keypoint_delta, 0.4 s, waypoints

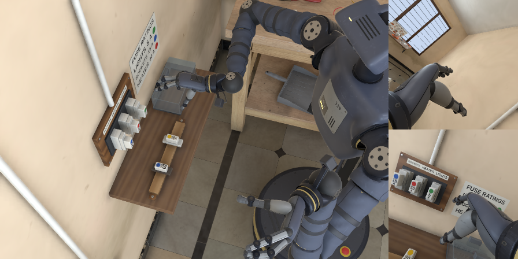R -136 1282 913, -69 72 -9, -71 -64 28, 96, tips 15 -10 124, 24 103 125, 7 104 126, -10 40 65, -22 39 59. L 67 885 316, -99 -13 -5, -8 21 97, 96, tips 15 12 123, 21 -106 124, 4 -106 125, -13 -107 122, -28 -104 102. Base. Camera 1480, -4 85 52, 100 4 0

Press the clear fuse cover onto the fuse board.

R465501623620494449570597458t500500500i500500500m500501500r500500501l500500500 L500500500500500499501500499 B500500500
